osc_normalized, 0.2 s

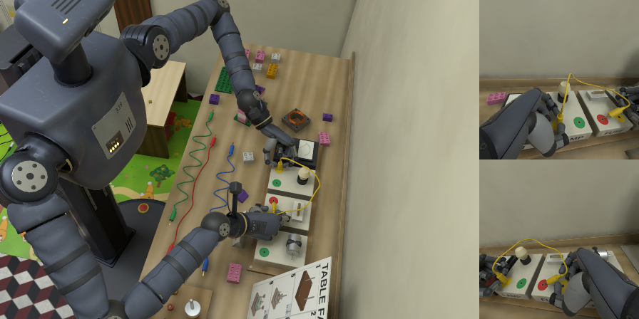R 502 86 71, -5 76 -65, 100 8 1, 9, tips 18 30 106, 18 64 108, 7 44 75, -10 40 66, -21 39 60. L 471 234 62, 26 -62 -74, -94 -35 -3, 8, tips 18 -30 107, 18 -60 109, 6 -45 63, -10 -43 56, -22 -42 51. Base. Camera 620 -492 1104, -21 55 -81, 91 41 4

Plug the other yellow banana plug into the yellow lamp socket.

[0.000, 0.000, 0.000, 0.000, 0.000, 0.000, 0.81, 0.000, 0.000, 0.000, 0.000, 0.000, 0.000, 0.000, 0.000, 0.000, 0.000, 0.000, 0.000, 0.000, 0.000, 0.000, 0.000, 0.000, 0.000, 0.000, 0.000, 0.000, 0.80, -0.001, -0.013, -0.012, 0.002, -0.012, -0.007, 0.000, 0.013, 0.044, 0.001, 0.008, 0.019, -0.003, 0.004, 0.017, 0.000, 0.000, 0.000]
